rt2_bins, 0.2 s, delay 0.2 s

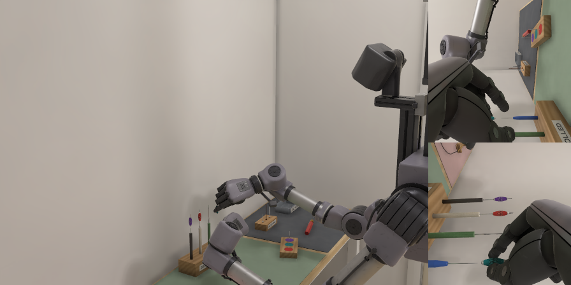R 744 -54 175, 79 13 -60, 4 96 26, 0, tips 14 36 125, 21 55 126, 5 44 67, -11 41 60, -27 39 55. L 626 73 142, 75 -37 -54, 25 93 -27, 10, tips 15 -29 125, 22 -64 126, 5 -44 74, -11 -40 66, -27 -38 59. Base. Camera -328 1512 882, 55 -80 -24, -82 -57 -2

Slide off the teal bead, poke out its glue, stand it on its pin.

0 128 128 125 128 128 128 255 129 128 128 128 128 128 128 128 128 128 129 127 128 128 128 128 128 128 128 128 128 229 128 128 128 128 128 128 128 128 128 128 128 128 128 128 128 128 128 128
